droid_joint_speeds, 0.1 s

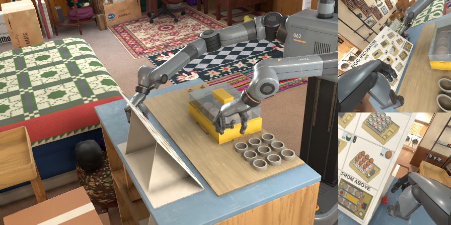R joints 61 58 -62 55 87 -43 28, 759 -412 826, 5 31 -95, 97 -26 -4, 21, tips 16 20 123, 26 72 125, 6 44 75, -13 41 67. L joints 95 49 -85 77 113 -50 -14, 696 53 973, 0 0 -100, -56 83 0, 51, tips 17 -13 124, 27 -80 124, 6 -80 125, -13 -40 67. Torso joints 562. Base. Camera 1527 763 1704, -54 -67 -51, -75 66 -9

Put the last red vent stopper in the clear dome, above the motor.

[0.03, -0.06, 0.02, -0.12, 0.05, -0.03, -0.12, 0.80, 0.000, 0.000, 0.000, 0.000, 0.000, 0.000, 0.000, 0.000, 0.000, 0.000, 0.000, 0.000, 0.00, 0.00, 0.00, 0.01, 0.00, 0.00, 0.01, 0.48, 0.000, 0.000, 0.000, 0.000, 0.000, 0.000, 0.000, 0.000, 0.000, 0.000, 0.000, 0.000, 0.000, 0.000, 0.000, 0.00]
